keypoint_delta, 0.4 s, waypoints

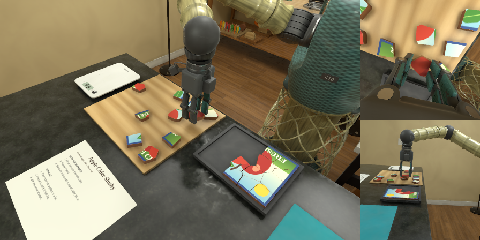R 48 436 512, -1 100 0, 66 1 75, 44. Camera 505, 0 68 73, 100 0 0

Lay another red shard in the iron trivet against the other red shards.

R570500440485500533516500467
